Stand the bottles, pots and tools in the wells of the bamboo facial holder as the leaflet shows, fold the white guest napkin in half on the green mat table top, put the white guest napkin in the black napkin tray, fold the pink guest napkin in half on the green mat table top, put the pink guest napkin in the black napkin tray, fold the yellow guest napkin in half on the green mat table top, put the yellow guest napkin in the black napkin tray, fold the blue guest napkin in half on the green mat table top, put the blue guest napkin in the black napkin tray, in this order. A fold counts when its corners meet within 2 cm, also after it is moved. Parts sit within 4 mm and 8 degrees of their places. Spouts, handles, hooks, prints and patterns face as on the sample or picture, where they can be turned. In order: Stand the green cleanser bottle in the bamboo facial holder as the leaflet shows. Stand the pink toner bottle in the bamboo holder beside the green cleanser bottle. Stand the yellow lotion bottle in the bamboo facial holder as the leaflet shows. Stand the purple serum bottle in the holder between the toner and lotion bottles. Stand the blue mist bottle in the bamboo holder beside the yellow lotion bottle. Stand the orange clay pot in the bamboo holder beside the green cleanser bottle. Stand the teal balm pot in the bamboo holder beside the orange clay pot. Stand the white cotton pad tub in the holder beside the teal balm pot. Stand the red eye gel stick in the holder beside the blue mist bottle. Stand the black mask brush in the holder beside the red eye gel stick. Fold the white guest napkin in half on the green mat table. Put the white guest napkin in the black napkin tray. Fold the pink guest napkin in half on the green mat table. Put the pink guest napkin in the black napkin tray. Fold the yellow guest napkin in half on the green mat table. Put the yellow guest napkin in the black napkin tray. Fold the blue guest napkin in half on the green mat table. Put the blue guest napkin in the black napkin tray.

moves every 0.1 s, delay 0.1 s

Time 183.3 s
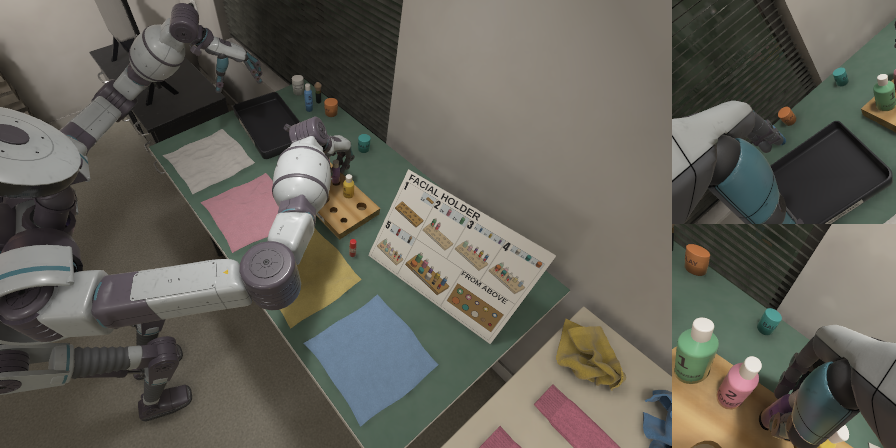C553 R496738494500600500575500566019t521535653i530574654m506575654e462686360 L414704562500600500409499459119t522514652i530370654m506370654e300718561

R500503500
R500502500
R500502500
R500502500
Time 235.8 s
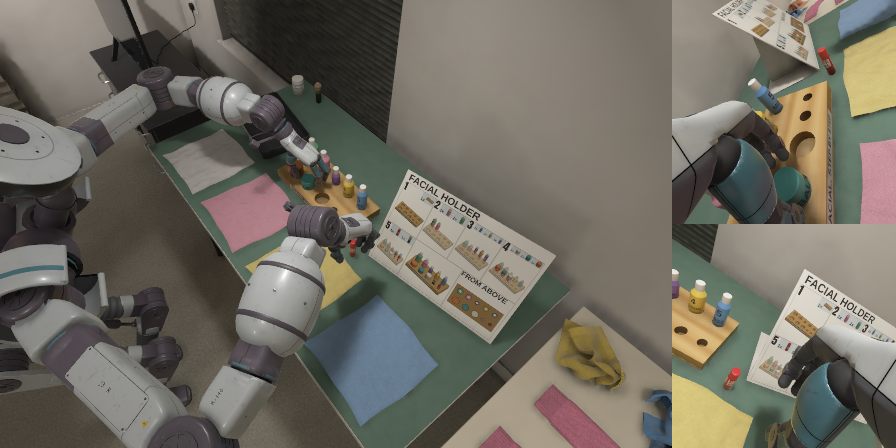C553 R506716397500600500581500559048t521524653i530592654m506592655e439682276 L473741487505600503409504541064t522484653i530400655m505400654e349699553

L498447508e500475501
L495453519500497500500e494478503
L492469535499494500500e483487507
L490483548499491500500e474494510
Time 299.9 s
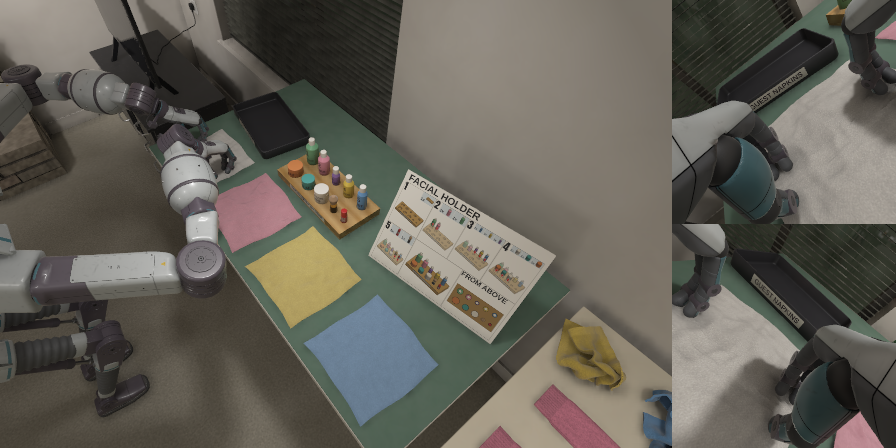C553 R392757512500600500567499574023t521535654i530580655m506576654e413715383 L363759550500600501412500453022t521464653i530420656m506424655e227705567

Rt500506499i500498499m500495500 Lt500495500i500504499m500505500
Rt500505500m500495500 Lt500500499m500505500
Rt500504500m500495500 Lt500501500m500505500
Rt500504500i500499500m500495500 Lm500505500
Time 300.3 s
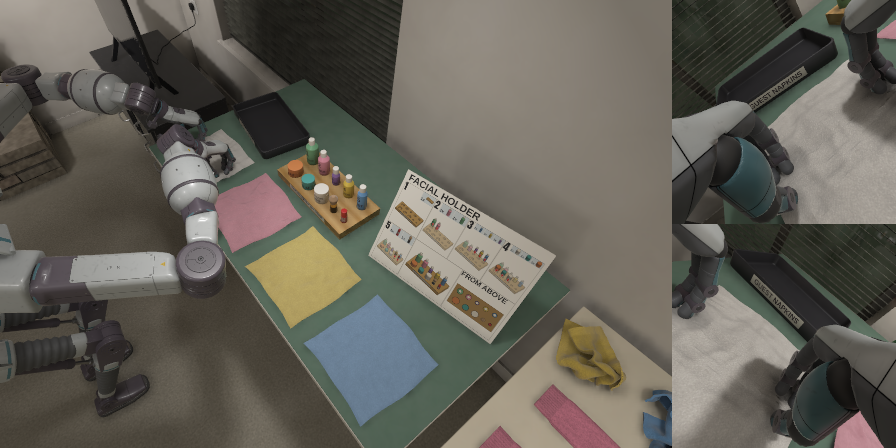C553 R392757512501600500567499574014t521541653i530579655m506570655e413716382 L363759549500600500412500453015t521463653i530425654m506429655e228705567

Rt500505500m500495500 L500504500m500505500
R501505500m500495500 Lm500506500
Rt500506500m500495500 Lt500499500m500501499
Rt500507500m500495500 L500505500t501490498i500506498m500503498
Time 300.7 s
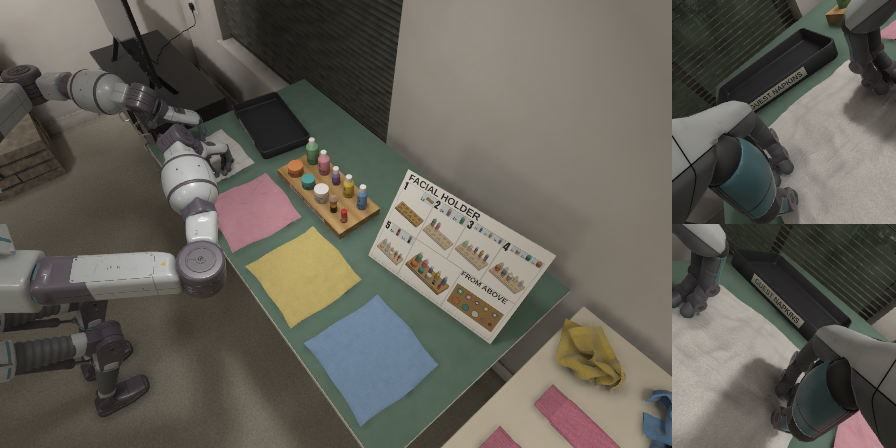C553 R392757512500600500567500574009t522543654i530579655m506564655e413715382 L363759549500600501412500453014t521463653i530424655m506433655e228705567

Rt500507499m500496500 Lt502481495i500512497m500506497
Rt500509499 Lt502475492i499515495m501507497
Rt500509499 Lt502480493m501506497
Rt500510499 L501503501i500507497m500505498
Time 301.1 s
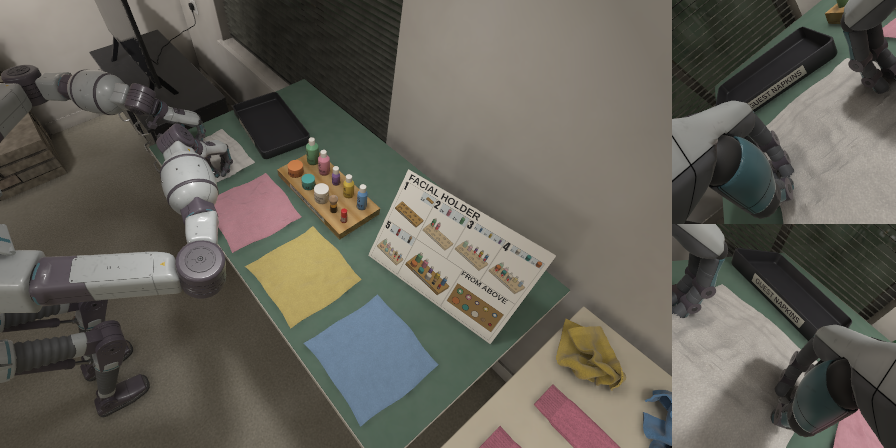C553 R392757512500600500567500574005t521545655i530579655m506560655e413715382 L363759549500600500412500453000t522447649i529434652m506439652e227706567

Rt500508498i500498500
R502505501t501516495i500492498m500497498 Lt502489496i500508497
Rt502524491i499487496m501494497 Li499509497
R502503501t503527489i499485495m501493496 Lm501503499
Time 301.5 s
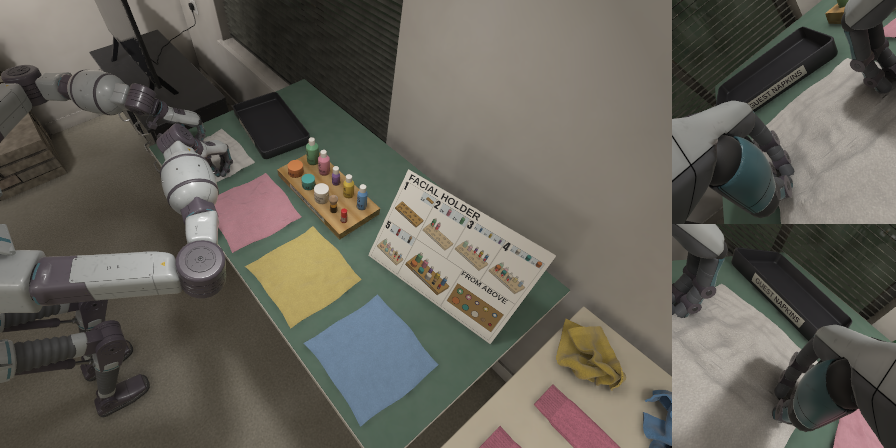C553 R392757512500600499567500574000t522552654i530574654m506560654e413715382 L363760549500600500412500453000t522447649i530434652m506441651e227706567

Lt502488496
Rm500494497 Li500509497
R500500500 L500500500t499506504i501496503m499498503
Lt499504503i500498502
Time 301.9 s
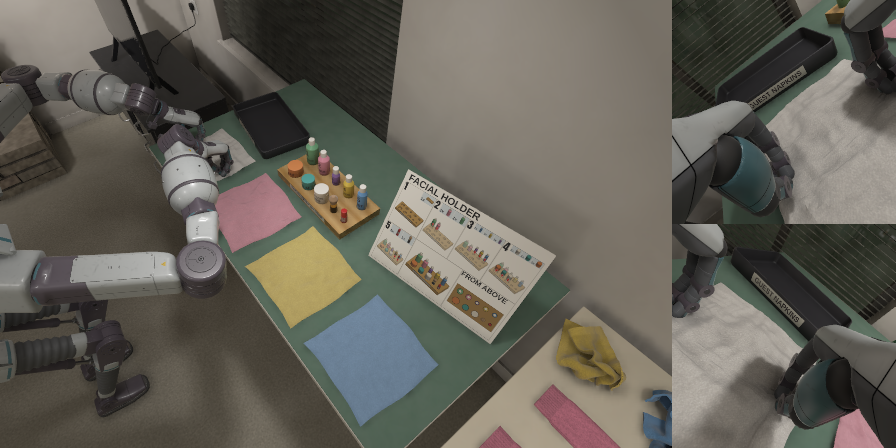C553 R392758512500600500567500574000t522558651i529571653m506557653e413716382 L363759549500600500412500453000t522448651i530435653m506441653e227706567

Lt499502503i500500502m500499502
Lt500498501i500503501
Lt500497500i500504500
Lt500495500i500505499
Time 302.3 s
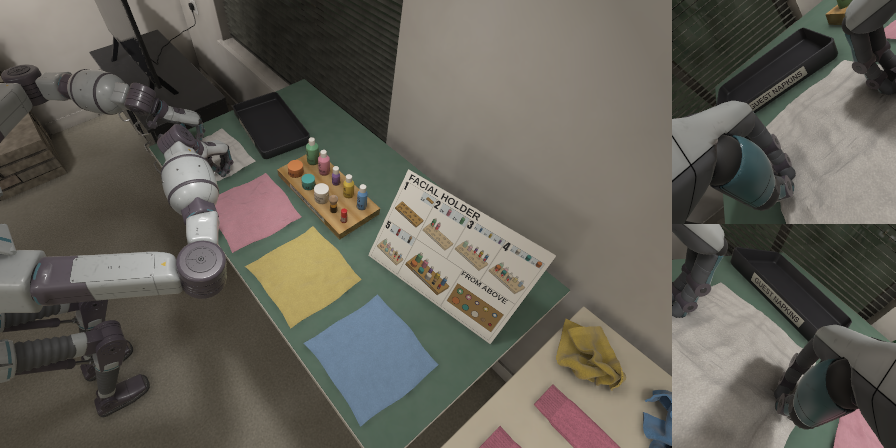C553 R392757512500600500567500574000t522558651i529572653m506557653e413716382 L363759549500600500412500453000t522450653i530435655m506439655e227705567

R500499501t502517493m501500498 L501501500t500496499i500504499m500501499
R500496501t500509496i500495498m500502499 L501498500t501487496i499510497m500504498
R500493501t499501498i501500500m500504500 L500495500t502478491i499516493m500507496
R500492500t499495501i501504501m499505502 L500492500t503476490i499518492m500508496
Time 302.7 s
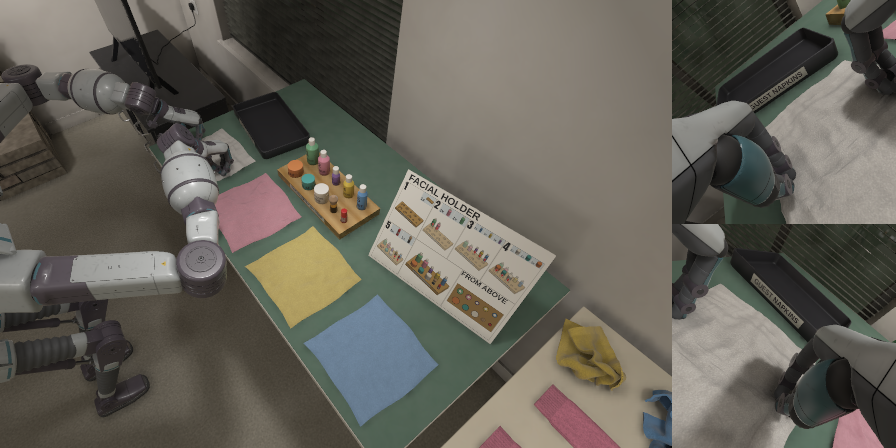C553 R392757512500600500567500574000t522559651i530573653m506559652e413715383 L363758550499600500412500453000t521448654i530435655m506440654e228705567

R500491500t499494501 L500491500t503476490m501507496
R500491500 L500491500
R500491500 L500491500
R500493500t499503498i500497499m500499499 L500493500t500501501i499500500m500495501
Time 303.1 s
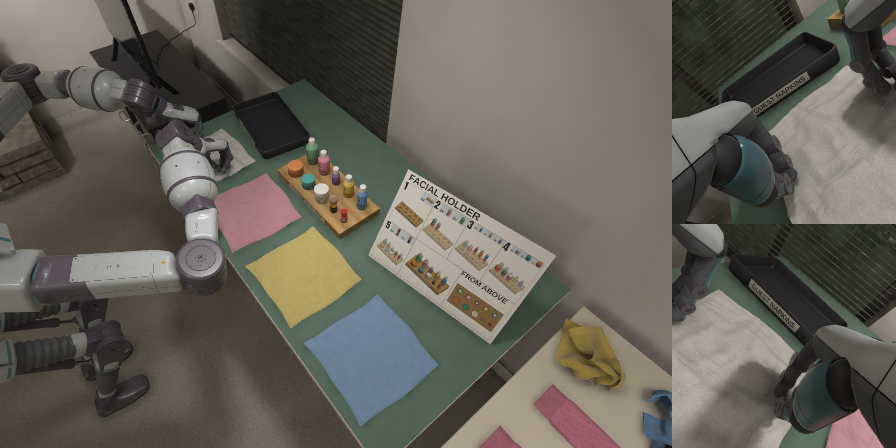C553 R392752512500600500567500574000t522554652i531576654m505563654e413713383 L363754550500600500412500453000t521447653i531436655m506441654e228704567

R500496500t500513495i499491497m501496498 L500496500
Rt501520492i499487495m501493496 Lt500501500
Rm501494497 L500500500
Rt500508497i500495498m500497498
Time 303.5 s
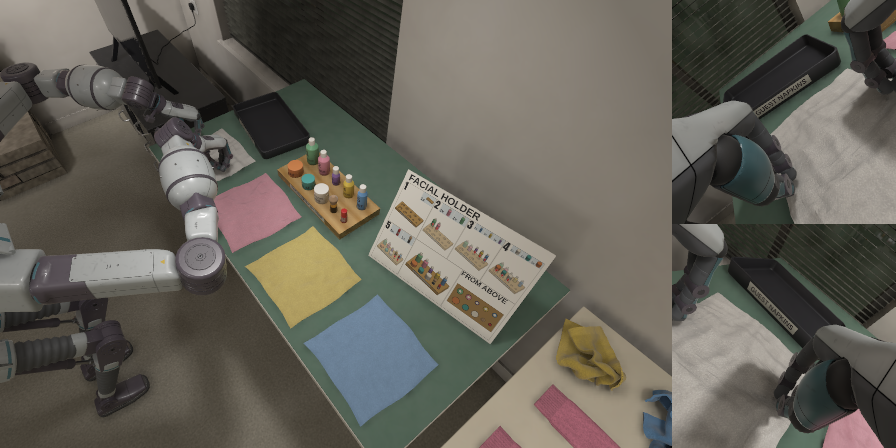C553 R392751512500600500567500574000t522559650i530572653m505562653e413713383 L363753550500600500412500453000t521449654i530434656m506436655e228704567

Rt499500500i500500501m500499500 Lt501498500i500502499
Rt499494502i500504502m500501501
Ri500503501
Rt499495501 Lt501498499
hold
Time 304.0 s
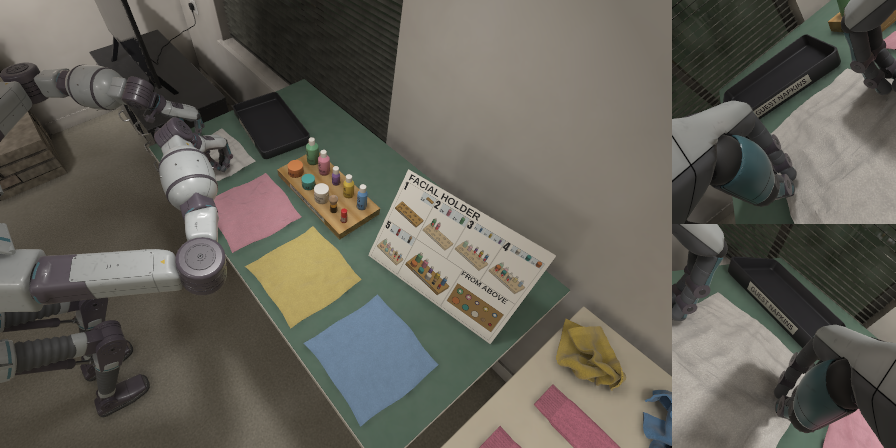C553 R392751512500600500567500574000t522556651i530575655m505563654e413713383 L363753550500600500412500453000t521449654i530434655m506436655e228704567

hold
Rt499501499i500498499m500499499
Rt500511497i500492498m501496498 Lt501498499i499503499
Rt501519493i499487496m501494497
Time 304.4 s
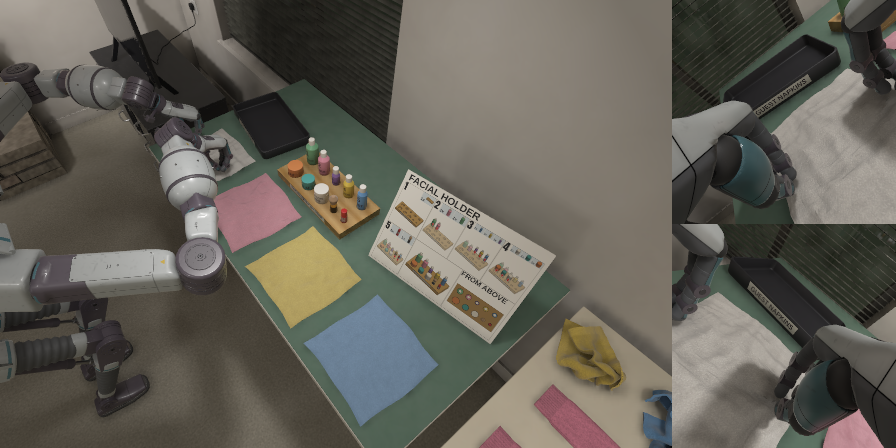C553 R392751512500600500567500574000t522556651i530573653m505562654e413713383 L363753550500600500412500453000t521449653i530434655m506436655e228704567

Rt498491502i500504501m500502500 Lt501497499
Rt498492502i500502501 Li500503499m500501499
Ri500500501m500502500 Lt501496499
Ri500498501m500501501
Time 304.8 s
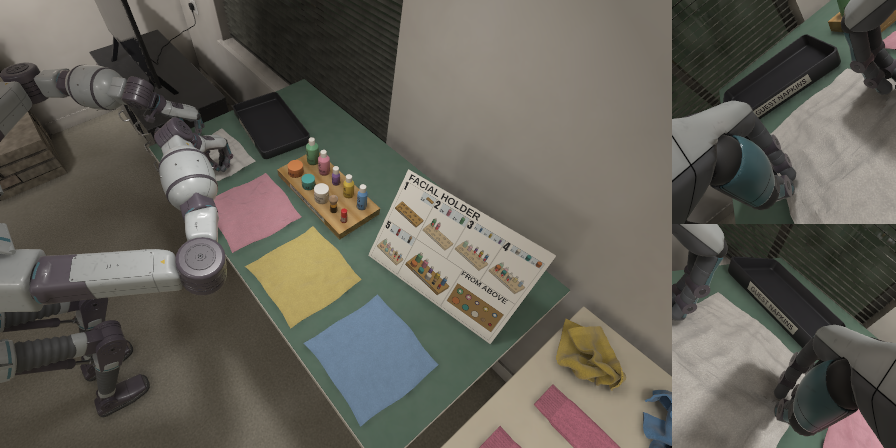C553 R392751512500600500567500574000t520551652i530574654m506564654e413713383 L363753550500600500412500453000t521449653i530435655m506436654e228704567

Ri500497501
Ri500496500
Rt500501501i500494500
Ri500494500
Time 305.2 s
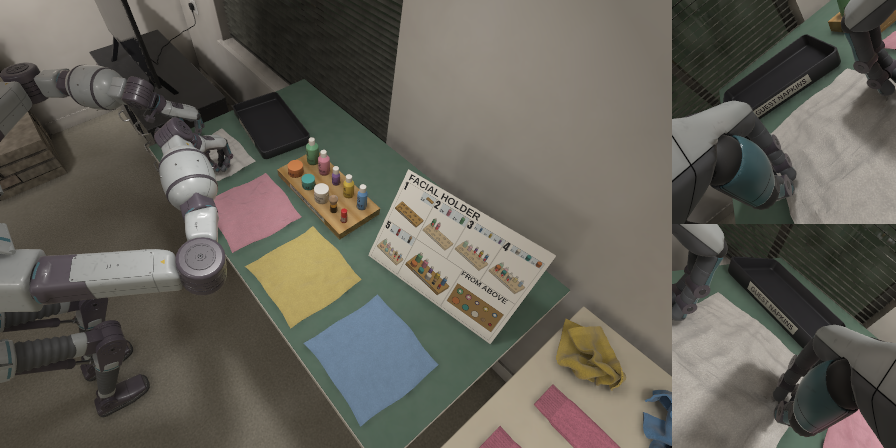C553 R392751512500600500567500574000t520550653i530569655m506565655e413713383 L363753550500600500412500453000t521449653i530435655m506436654e228704567

Rt501504499i500496499m500498499
Rt502512496i499491497m500496498 Lt501497499
Rt503515495i499491496m501495498
Rt503518493i499488495m501495497
Rt502508497i500494498m500498499
Rt501501499i500499499m499500500
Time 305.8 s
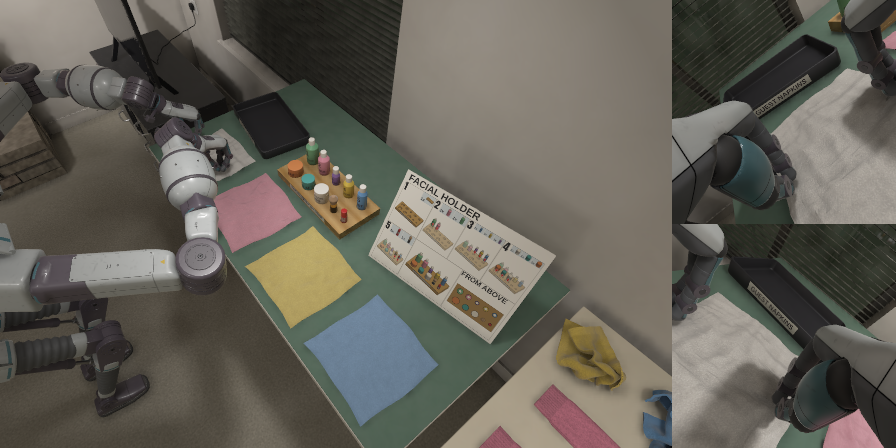C553 R392751512500600500567500574000t520553652i530565654m506563654e413713383 L363753550500600500412500453000t521449653i530435655m506436654e228704567

Rt501500499
Ri500499499
Rm501500500 Li500502499
Rt501501500 Lt500497499
Ri500499500
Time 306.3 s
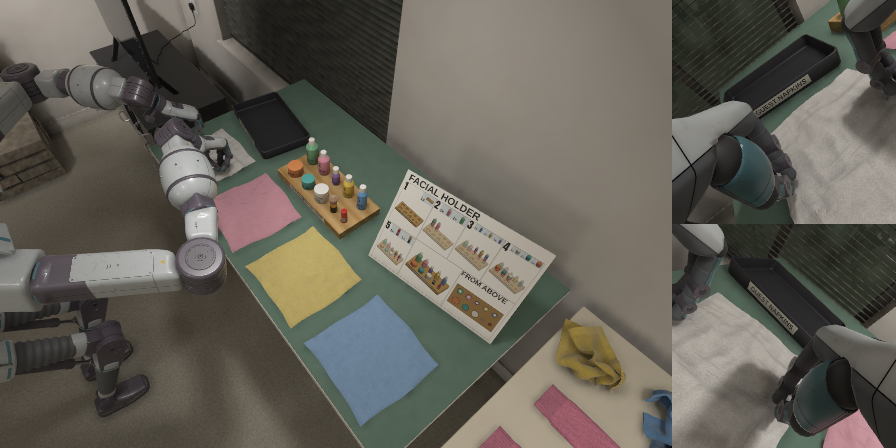C553 R392751512500600500567500574000t520552652i530566654m506563654e413713383 L363753550500600500412500453000t521449653i530434655m506436654e228704567

hold
Li500503499
Rt501500500i501500500m500502500 Lt501499499i500501499m500499500
R501501501t500486502i501514502m499515502 L501501501t500513502i500487502m499485503
R502502502t500467502i501526502m499530503 L502502501500500499500t500535502i501472503m499469503
R503502503t500456501i499537501m500540501 L502502501t500544501i500460501m500458500
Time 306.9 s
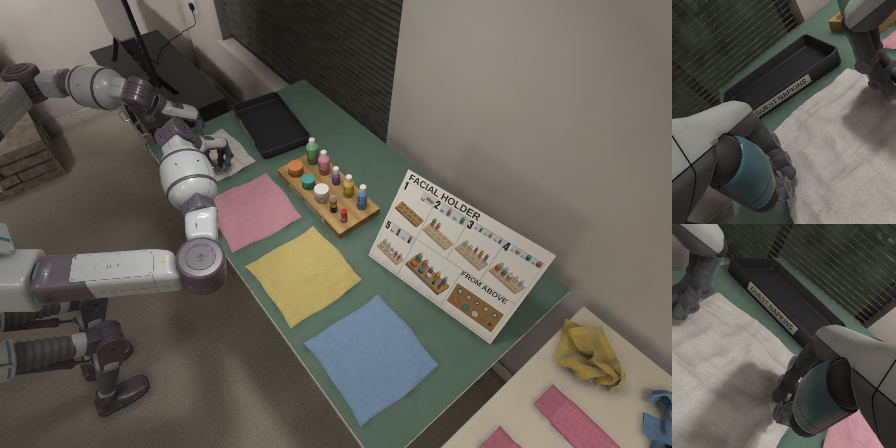C553 R393752513500600500567500574019t521539654i531578656m505577656e413713383 L363754550500600500412500453018t521461654i531422657m505423657e228704567

R503502502t500466499i499527499m501528499 L502502501t500535499i499471499
R503501502501500500500i499520498m501518498 L502501501t501518498i499480497m501482498
R503502502m500509499 L502502501t501505499i499492498m500493499
R503502502t501499499m500505499 L502502501i500496499
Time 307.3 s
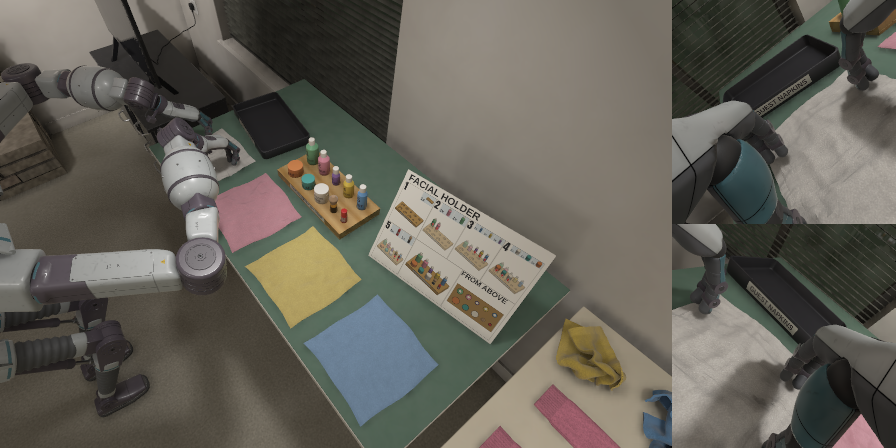C553 R394752513500600500567500574081t520506653i530607655m506607655e413714383 L364754550500600500412500453082t521494654i530392655m506391655e228704567

R502502502t501500500 L501502501
R502502502 L501502501
R501502501 L501502501
R501503501 L501503501
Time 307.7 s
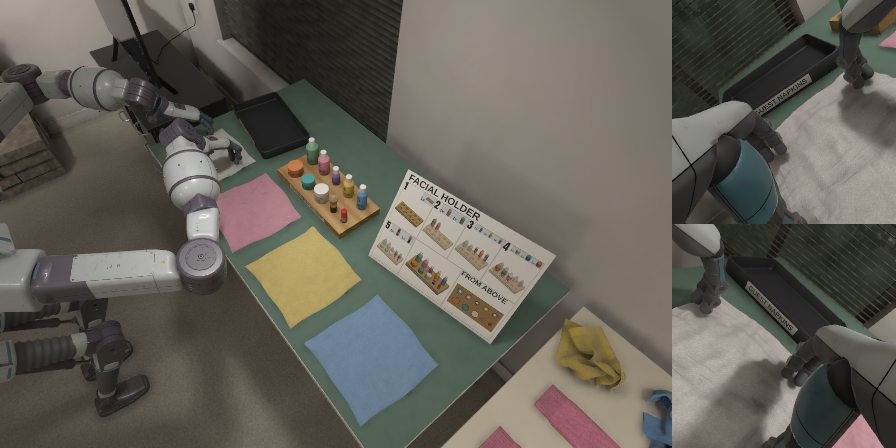C553 R395753514500600500567500574084t521506653i530610655m506610654e413714384 L364755551500600500412500453084t521494653i530390655m506390655e228705567

R501504501 L501504501
R501504501 L500504501
R500504500 L500504500
R500503500e500498501 L500503500
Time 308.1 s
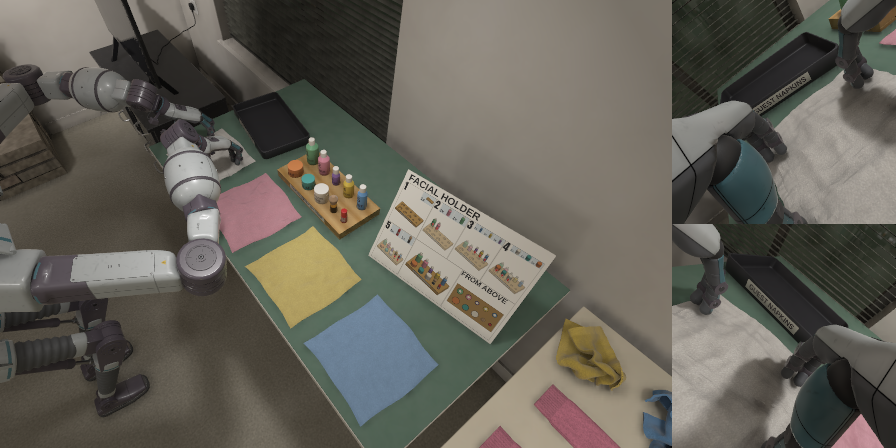C553 R395755515500600500567499574084t521506653i530610655m506610654e413715384 L365757551500600500412500453084t521494653i530390655m506390655e229705567

R500503499 L500503500
hold
R500501500
hold
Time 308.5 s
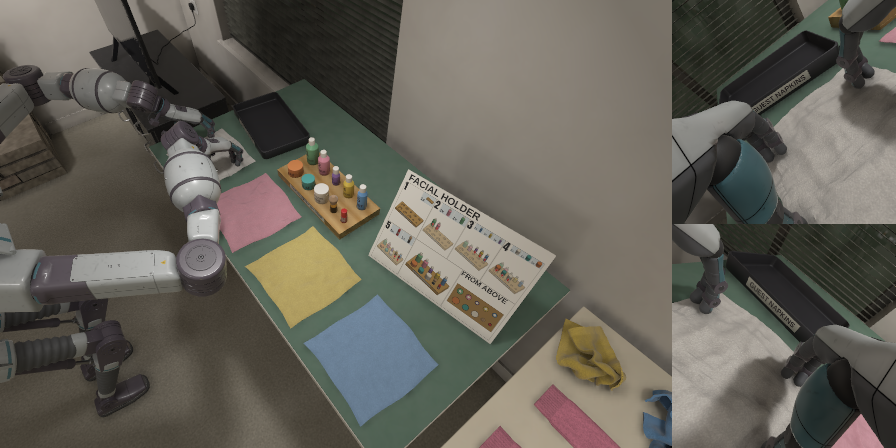C553 R395756514500600500567499574084t521506653i530610655m506610654e413715383 L365757551500600500412500453084t521494653i530390655m506390655e229706567

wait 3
R500501500 L500501500
R500503500 L500503500
R500504500 L500504500
R500504500 L500504500
R500503500 L500503500
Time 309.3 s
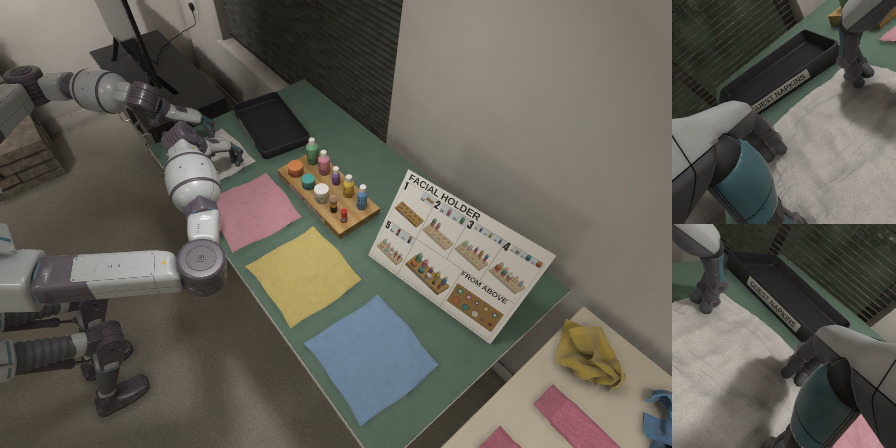C553 R395757514500600500567499574084t521506653i530610655m506610654e413715383 L365759551500600500412500453084t521494653i530390655m506390655e229706567

R500503500 L500504500
R500503500 L500504500
R500504500
R500505500 L500504500
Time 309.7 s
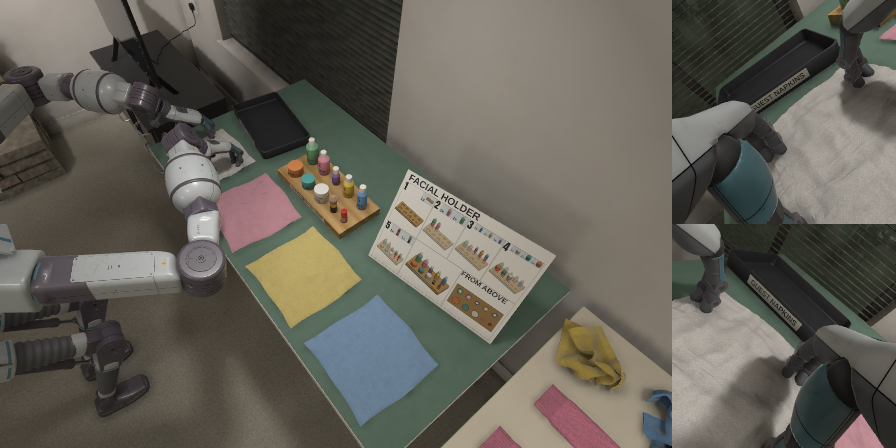C553 R395757514500600501567499574084t521506653i530610655m506610654e413716383 L365759551500600500412500453084t521494653i530390655m506389654e229706567

Lt500501500
hold
Ri500499500
Rm499500501 Lm500501500
hold
Rt500501500
Rt500504500i500496500m500496500 Lt500497500i500503500m500504500
Rt500508500i500493500m500492500 Lt500493500i500507500m500508500
R501504500t500511500i500490500m500489500 Lt500490500i500510500m500511500
Rt500512500i500489500m500488500 Lt500488500i500511500m500512500
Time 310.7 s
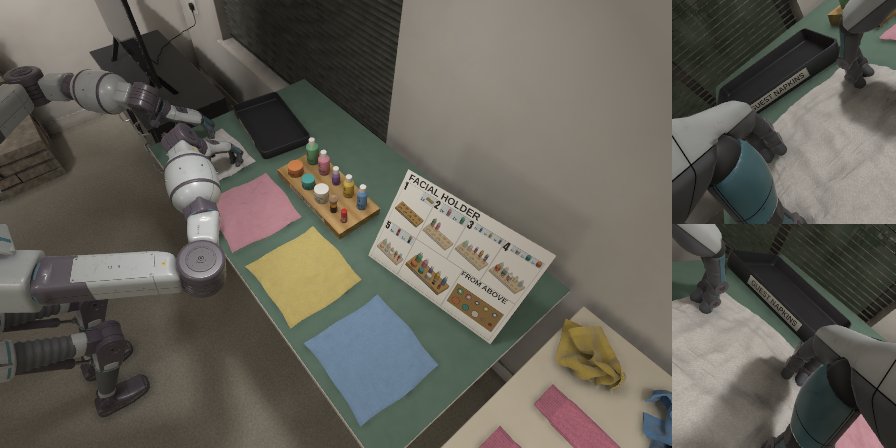C553 R395757514501600501567499574079t521508653i530605655m506608655e413716383 L365759551500600500412500453079t521493653i530394655m506393654e229707567

Rt501512500i500489500m500488500 Lt500501500i500511500m500512500
Rt501511500i500495500m500494500 Lt501494500i500503500m500501500
Ri500495500m500495500 Lt501483499i500508499m500502499
R500505500t501501500i500498500m500499500 Lt502472498i500513498m500504499
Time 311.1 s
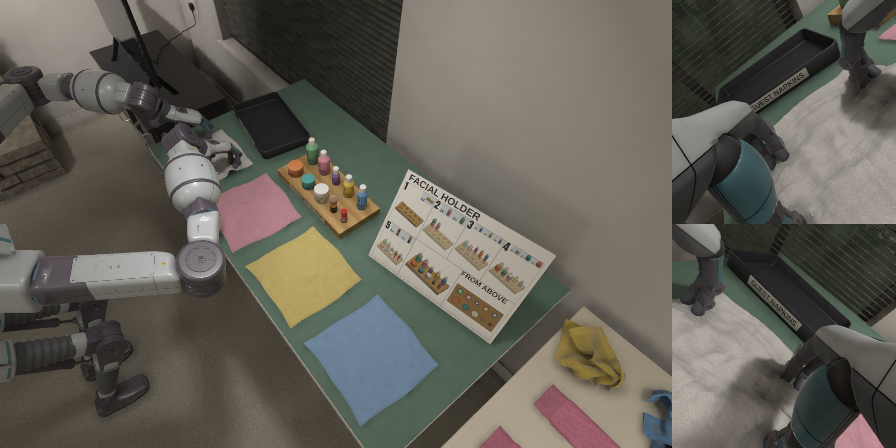C553 R395757514500600501567499574060t521517653i530597655m506596655e413716383 L365759551500600500412500453068t521492653i530403655m506403654e229707567

Rt501510499i500491499m500495499 Lt502472497i500514497m500507498
Rt502519497i500485497m500492498 Lt502475497i500513498m500509499
Rt502524496i500482497m500490498 Lt501482496i500510498m500509499
R501504501t502523496i500486497m500492498 L501504501t500493499i500505500
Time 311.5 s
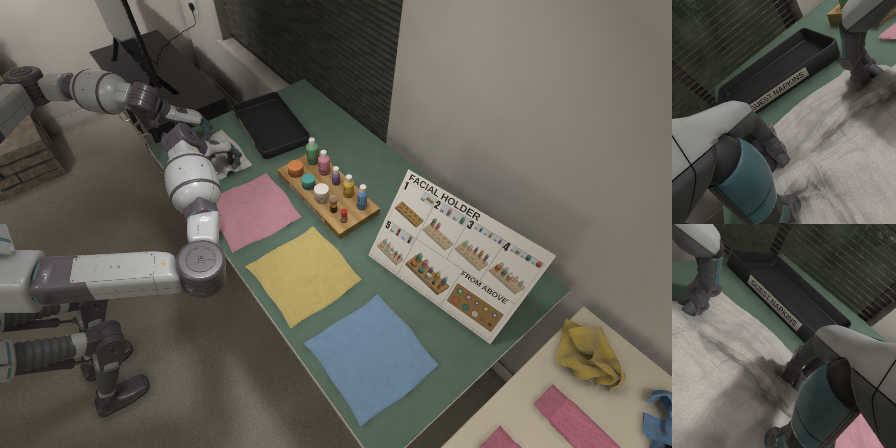C553 R395757514500600501567499574050t521521653i530590654m506592654e413716383 L364759551500600500412500453034t522468651i530418652m506410653e229707567

Rt501512498i500493500m500494500 Lt500500501i500501501m500505501
Rt500502501i500498501m500496501 L500503500t499506502i500498502
R500503500t499495502i500500501m500497501 Lt499506502
Rt499495502i500501501m500497501 Lt499506502m500503501
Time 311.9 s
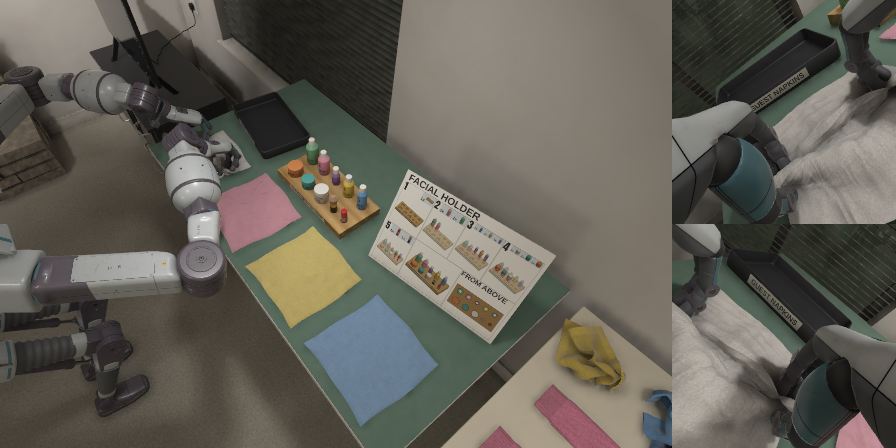C553 R395758514500600501567499574020t523540650i530578652m506584653e413716383 L365759551501600500412501453021t522460651i530422653m506416653e229707567

Rt499495501 Lt499506502
Rt499494501i500501501
Rt499495501m500497500 Li500500501
Ri500501501
Rt500496501m500498500
Lm500503500
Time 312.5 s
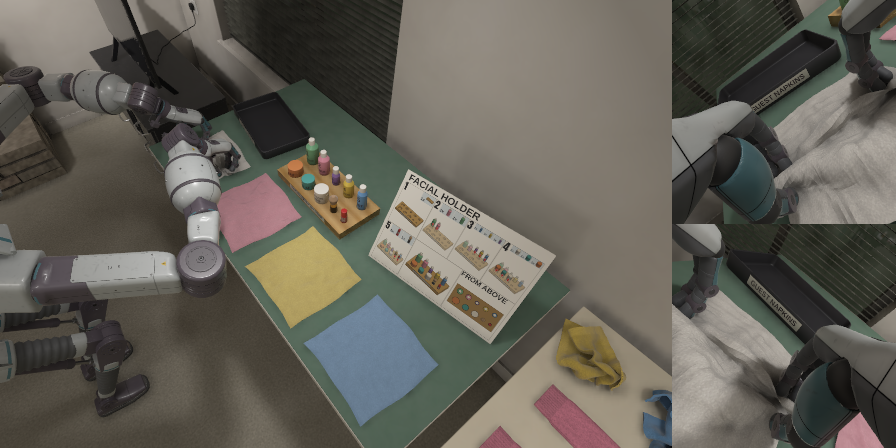C553 R395757515501600501567499574024t522536652i530578654m506582654e413716383 L365759551501600501412501453023t522463652i530421654m506418655e229707567

Li500501500
hold
Lm500501500
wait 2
L500503500499501501500t500506501i500499500m500498500
Ri500502501 L500501500498501502500t500511501i500491500m500491500
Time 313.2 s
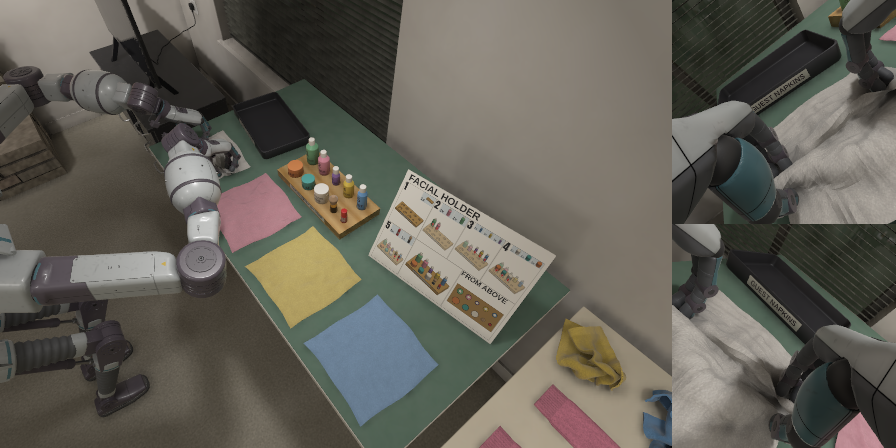C553 R395757514501600501567499574024t522535652i530578654m506581654e413716383 L365759551501600500412501453023t522464652i530421654m506420655e229707567

Rt500496501 L501499501t500515501i500484500m500485500
L502497501t500514501i500484500m500485500
Rt500497501m500499500 L503497502i500489500
L503498502i500496500
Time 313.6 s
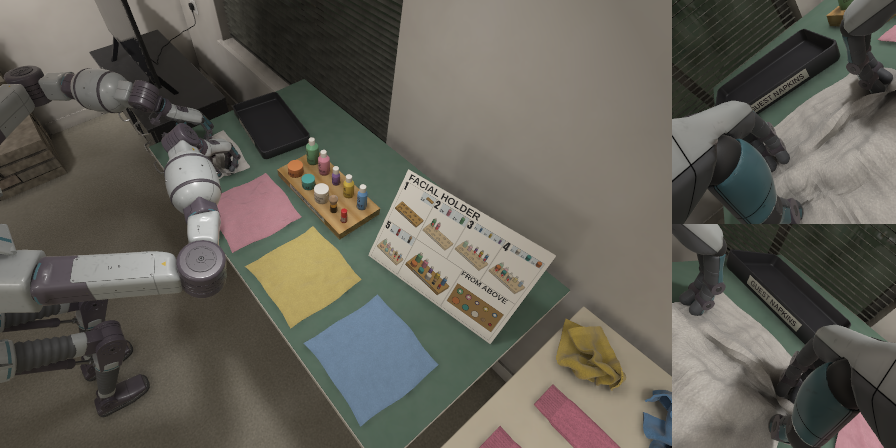C553 R395757515501600501567499574025t522534652i530578654m506581654e413716383 L365758551499600499411499454055t522479653i530405654m506404654e230706567

Ri500501500m500499500 L503500503t500501500
Rt500498501 L503500503
L503501503
L504501502
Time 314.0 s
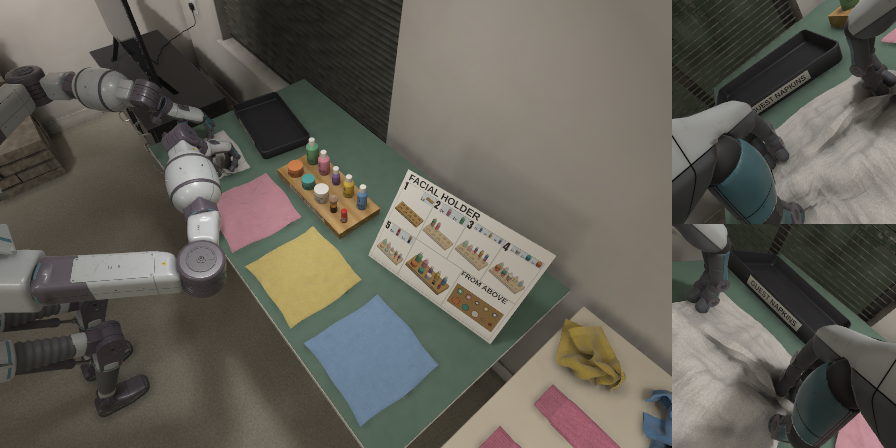C553 R395757514500600501567499574025t522535653i530578654m506580654e413716383 L367758552499600499411499453057t522481653i530403655m506403654e230706567

Rm500498500 L504501502
L503501502
L502502502
L501503501
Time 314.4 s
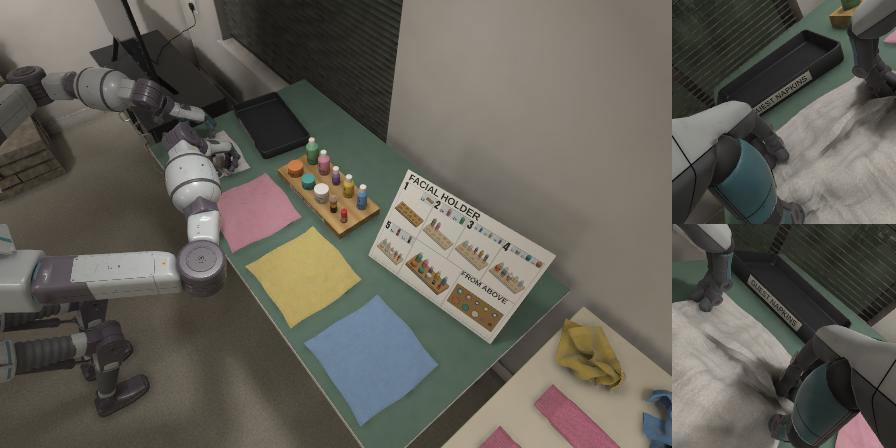C553 R395757515500600501567499574024t522534653i530578654m506580655e413716383 L368758553499600499411499454057t522481653i530403655m506403654e231707567

hold
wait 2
L501501501
L501503501
L501505500
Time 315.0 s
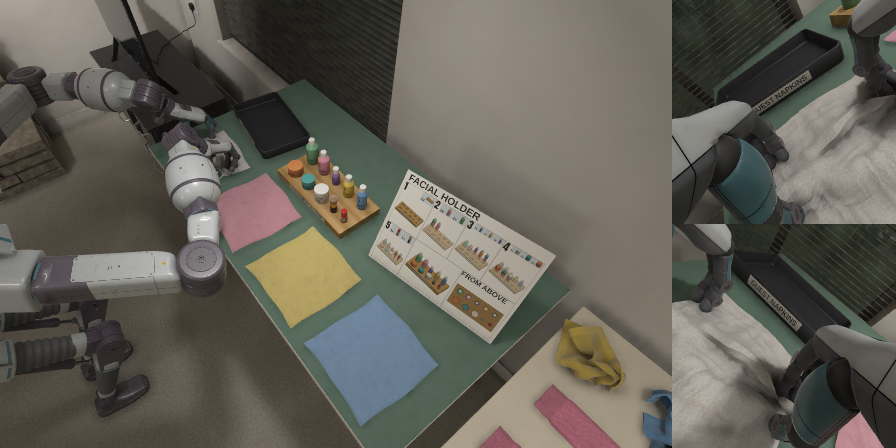C553 R395757515500600501567499574024t522535653i530578654m506580655e413716383 L368759553499600499411499454057t522481653i530403655m506403654e231707567

L500506500
L500507500
R500506500 L500506500
hold
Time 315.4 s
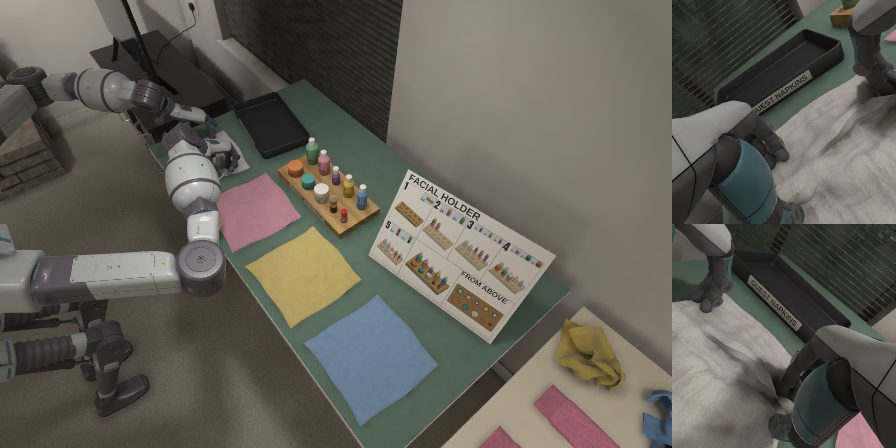C553 R395757514500600501567499574024t522535653i530579654m506579655e413716383 L368759553500600499411500453057t522481653i530404654m505403654e231707567

Lm501500501
hold
hold
hold
Lt499499499
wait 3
Lt500500501
Rt500503499i500496499m500497499 Lt500497500i500503500m500503500
R500505500t501513497i500490498m500494498 L500505500t500496500i500505500m500505500
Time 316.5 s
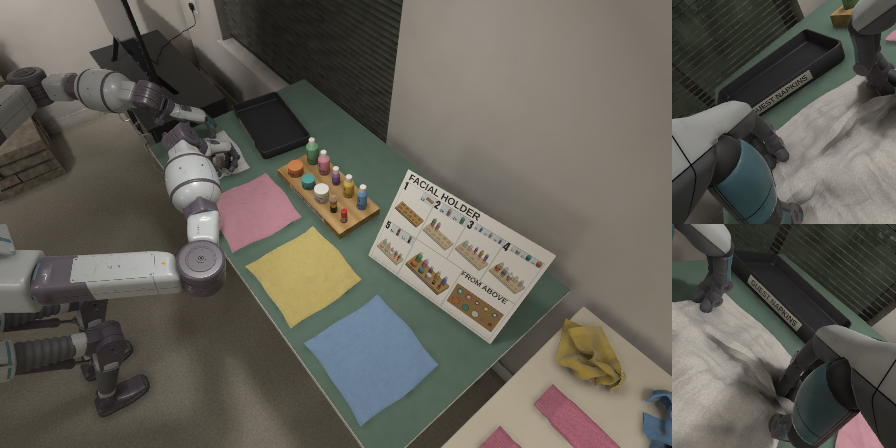C553 R395757514500600501567499574024t522535653i530579654m506579655e413716383 L368759553500600500412500453056t521480653i530404654m506404654e231707567

R500505500499500500500t502523493i500484495m500491496 Lt500496500
R501504500t503526492i500484495m500491497 Lt500496500i500505500m500499500
Rt502519494i500488496m500492498 Lt500496500
R500503500t501514495i499488496 L499504499i500501500
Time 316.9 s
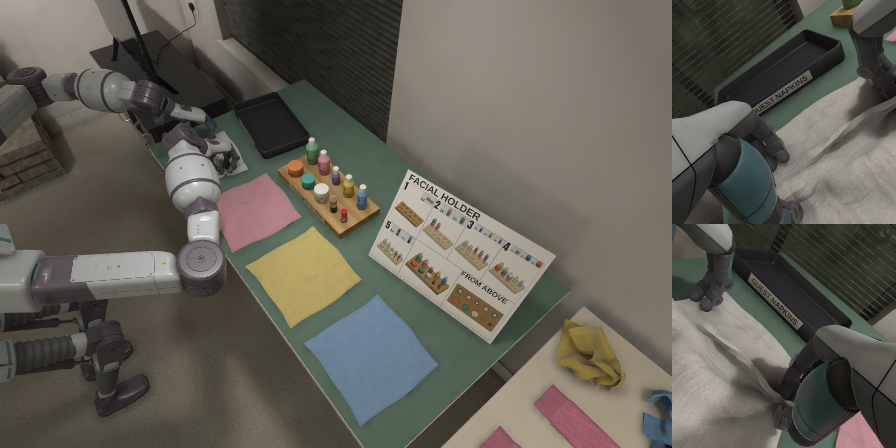C553 R395758514500600500567500574001t523549649i530569652m506571652e413716383 L368759553500600499412500453051t521477653i530406655m506406654e231707567

R500504500t501515495i499487496m501494499 Lt500496500
Rt501516494i499486495m501493498 Lt500496500
Rt501517494i500485495 L500505500i500501500
Rt501518493i500484494m500492497 Lt500496500i500501500
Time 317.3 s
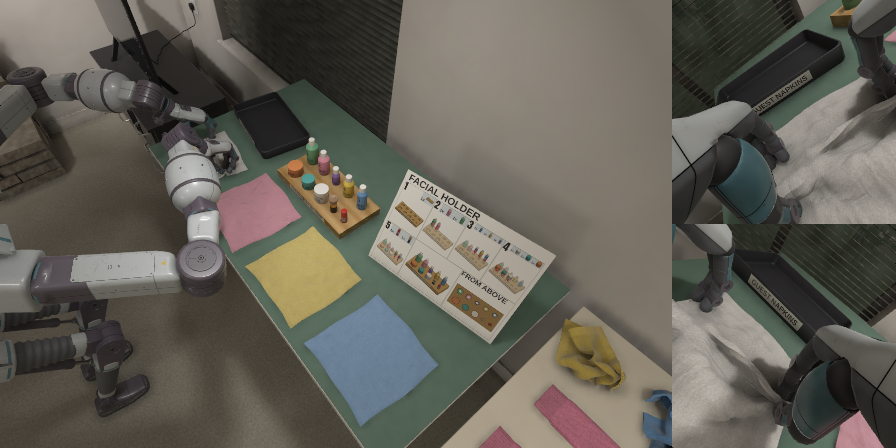C553 R395758514500600500567500574000t523550650i529569653m506570653e413716384 L368759553500600499412500453050t521474653i530404655m506404654e231707567

L500504500
Rt501519493i499484494m500492497
Lt500496500
Ri500483493m501492497 Lt500496500
Rt502520492m501492497 L500505500
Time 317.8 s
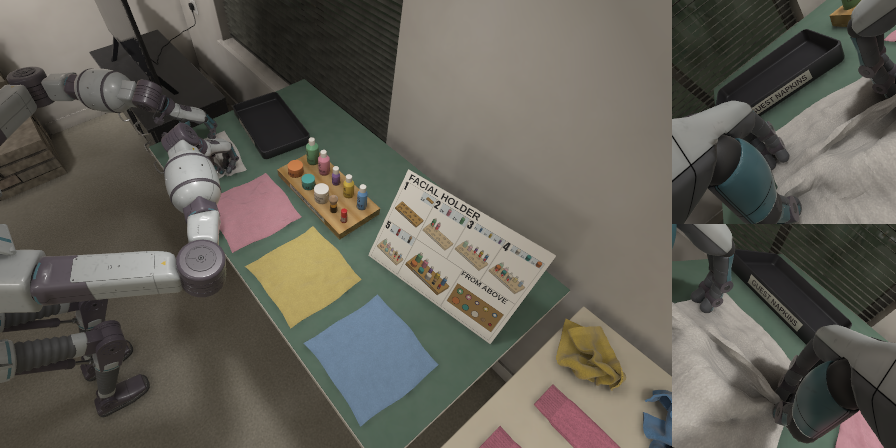C553 R395757515500600500567499574000t523549651i529569654m506568653e413716384 L368759553500600499411500453048t521472653i530404655m506404654e231707567

R501505500i500482493m501491497 Lt500496500i500501500
Lt500495500
R500504500t501521492 L501504500
Lt500495500
Rt501522491m500491496 Lt500494499
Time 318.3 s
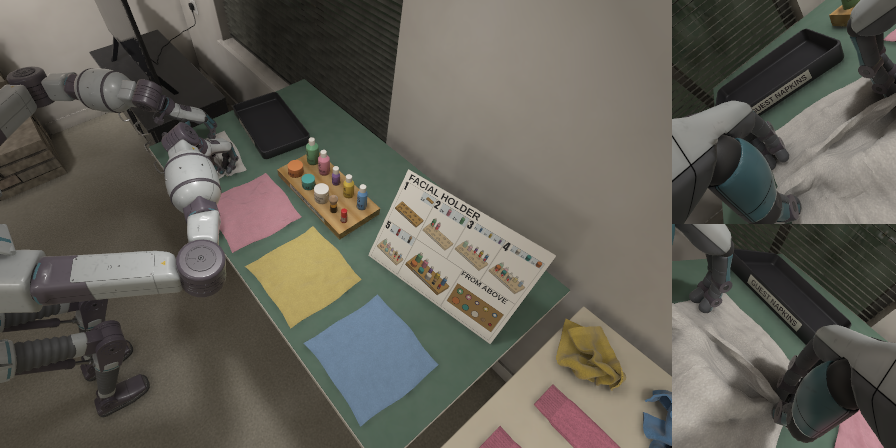C553 R395757515501600500567499574000t524549651i530568654m506568654e413716384 L368759553500600499411499453047t521471654i529404655m506404654e231707567

Ri499481492 Lt501493499
Rt501522491
hold
Lt500496500
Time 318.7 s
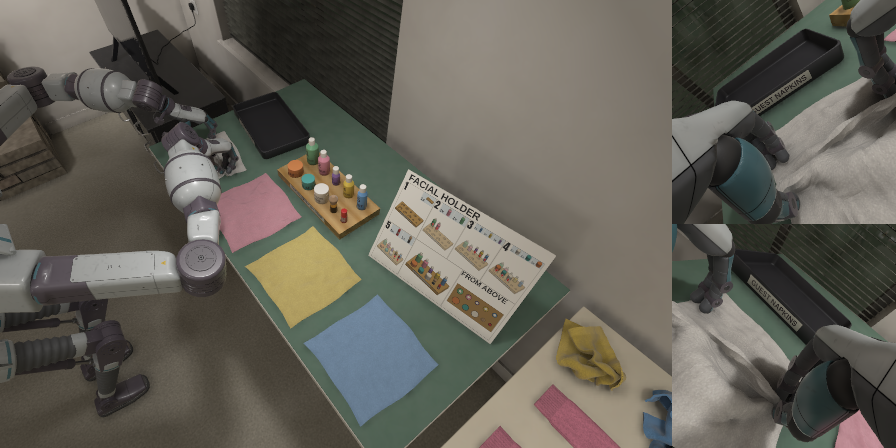C553 R395757515501600500567499574000t523549651i530568654m506567654e413716384 L368759553500600499411499453043t521467653i529404655m506404654e231707567

hold
L500503501
Lt500495500
Lt500494499
hold
L501503501t500493499
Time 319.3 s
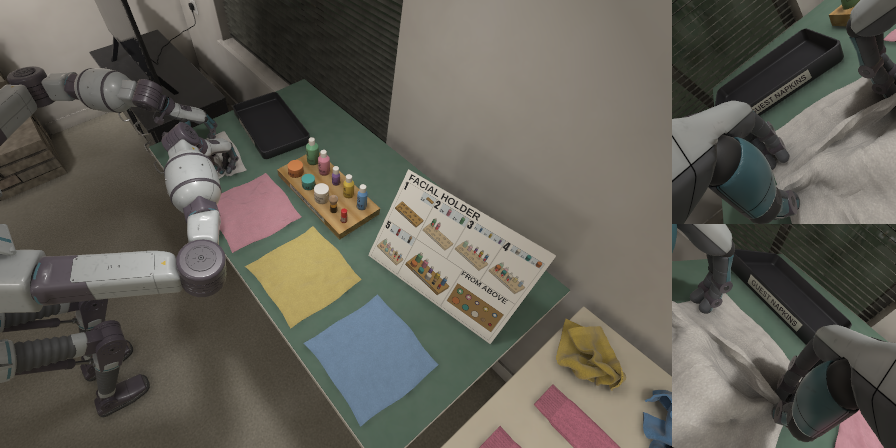C553 R395757515501600500567499574000t523549651i530568654m506567654e413716384 L368759553499600499411499454041t521465654i529405655m506404654e231707567

Lt500495500
Lt500496500
Lt500496500
Lt500495499
L501502501t500494499
Lt500494499
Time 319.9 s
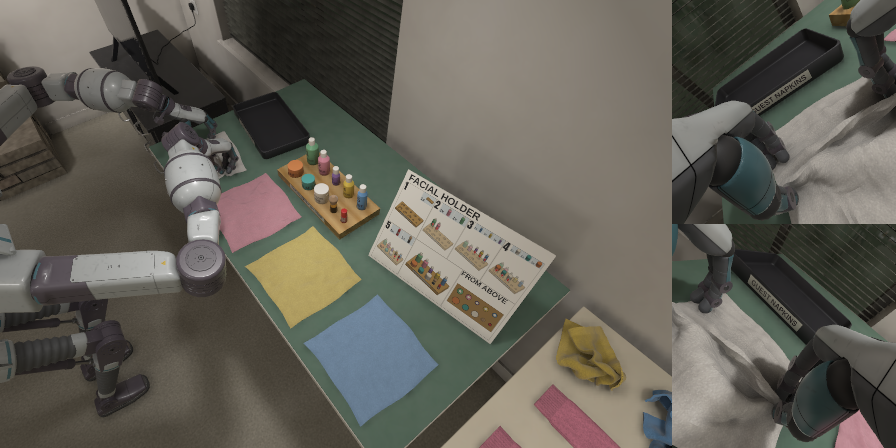C553 R395757515500600500567499574000t523549651i530568654m506567654e413716384 L368759553499600499411499454036t521461654i530405655m506404654e232707567

hold
L500502500t500496500
L500503500
Lt500496500
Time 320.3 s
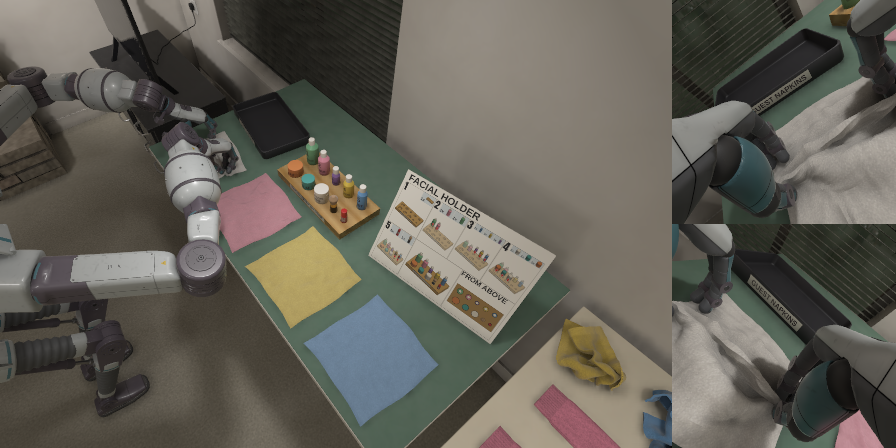C553 R395757515500600500567500574000t523549651i530568654m506567654e413716384 L368759553499600499411499454032t521457654i529405655m506404654e231707567

Lt500495500
L501502501
Lt500494499
Lt500493499
